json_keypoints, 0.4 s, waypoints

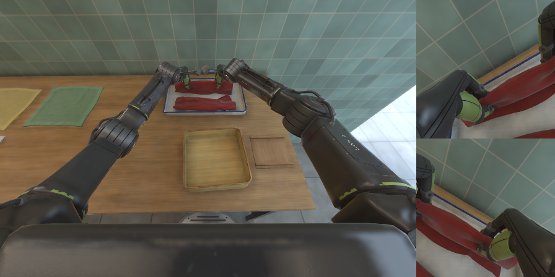R 736 -49 47, 21 15 -97, 98 2 22, 1, tips 15 32 125, 25 51 126, 6 47 125, -10 43 56, -22 42 52. L 738 100 38, 22 -15 -96, -97 -2 -22, 0, tips 16 -35 125, 24 -50 126, 5 -45 124, -10 -43 56, -22 -42 51. Base. Head 0 57. Camera 95 0 541, 54 0 -84, 0 -100 0
{"right": {"points": [710.3, -67.5, 163.1, 725.4, -49.6, 44.9, 746.2, -49.3, 49.5], "thumb": [15.5, 32.5, 125.2], "index": [24.5, 51.0, 126.0], "middle": [6.0, 46.5, 125.1], "ring": [-10.2, 43.1, 56.4], "little": [-21.7, 41.5, 51.6]}, "left": {"points": [710.9, 117.1, 153.5, 727.8, 99.5, 35.6, 747.3, 99.8, 40.0], "thumb": [16.1, -35.2, 124.6], "index": [24.4, -49.6, 125.5], "middle": [4.7, -45.1, 124.0], "ring": [-10.4, -43.3, 56.0], "little": [-21.8, -41.6, 51.0]}, "base": [0.0, 0.0, 0.000], "head": [-0.002, 0.999]}

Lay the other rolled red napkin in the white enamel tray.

{"right": {"points": [709.5, -67.5, 163.7, 721.9, -49.6, 45.3, 741.6, -49.3, 49.1], "thumb": [16.4, 51.0, 119.3], "index": [21.5, 41.0, 122.0], "middle": [5.2, 40.0, 121.0], "ring": [-10.7, 43.5, 56.0], "little": [-22.0, 41.3, 50.9]}, "left": {"points": [710.1, 117.1, 154.2, 723.7, 99.5, 35.9, 743.3, 99.8, 39.8], "thumb": [17.0, -54.1, 118.6], "index": [20.9, -39.4, 121.8], "middle": [4.9, -40.2, 121.3], "ring": [-9.7, -42.8, 55.7], "little": [-21.3, -41.7, 51.0]}, "base": [-0.3, 0.3, 0.000], "head": [-0.010, 0.996]}
